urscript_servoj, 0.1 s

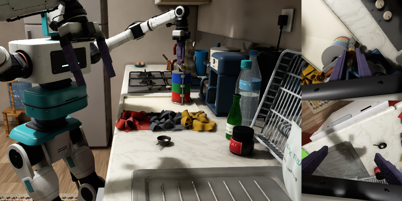R joints 139 45 -109 96 -72 88 -133, 508 -241 269, 37 0 -93, 0 100 0, 128. L joints 136 63 -118 69 104 -110 4, 447 508 215, 0 0 -100, -1 100 0, 23. Torso joints 336. Base. Camera 1061 -867 446, -48 83 -29, 86 50 0
servoj([2.4193, 0.7893, -1.9094, 1.6726, -1.2511, 1.5407, -2.3218]) # right
rq_move(0) # right
servoj([2.3724, 1.0991, -2.0553, 1.2130, 1.8112, -1.9170, 0.0785]) # left
rq_move(210) # left
set_torso([0.336])
set_base([0.000, 0.000, 0.0000])

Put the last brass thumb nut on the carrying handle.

servoj([2.4206, 0.7892, -1.9091, 1.6737, -1.2508, 1.5412, -2.3210]) # right
servoj([2.3493, 1.1070, -2.0149, 1.2156, 1.7937, -1.9316, -0.2318]) # left
rq_move(255) # left
set_base([0.000, 0.000, 0.0002])
